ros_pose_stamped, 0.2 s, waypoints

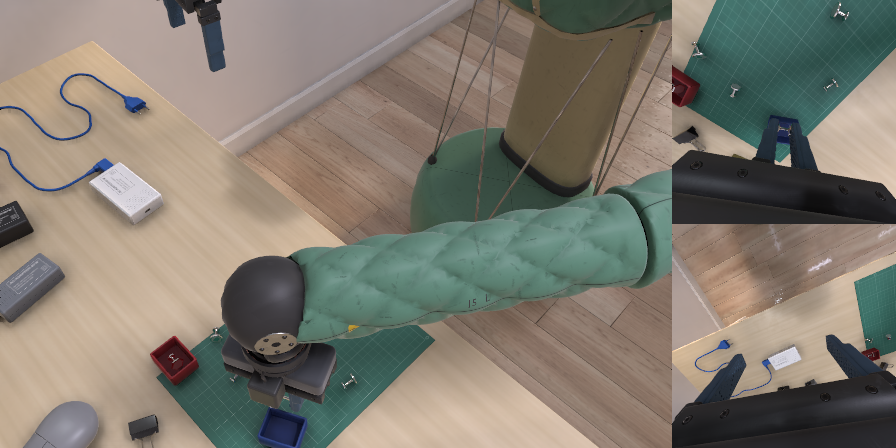R 836 7 257, 0 0 -100, 0 100 0, 110. L 966 427 58, -1 0 -100, -58 82 0, 17. Camera 1084 702 744, -35 -52 -78, -82 57 0
right_pose: {position: {x: 0.8361, y: 0.0065, z: 0.2571}, orientation: {x: 0.000, y: -1.000, z: 0.001, w: 0.001}}
right_gripper: {position: 0.1100}
left_pose: {position: {x: 0.9661, y: 0.4272, z: 0.0580}, orientation: {x: 0.304, y: -0.953, z: 0.000, w: 0.006}}
left_gripper: {position: 0.0170}

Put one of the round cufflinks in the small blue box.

right_pose: {position: {x: 0.8359, y: 0.0064, z: 0.2572}, orientation: {x: 0.000, y: -1.000, z: 0.001, w: 0.000}}
left_pose: {position: {x: 0.9790, y: 0.4395, z: 0.0537}, orientation: {x: 0.321, y: -0.947, z: 0.000, w: 0.001}}
left_gripper: {position: 0.0101}
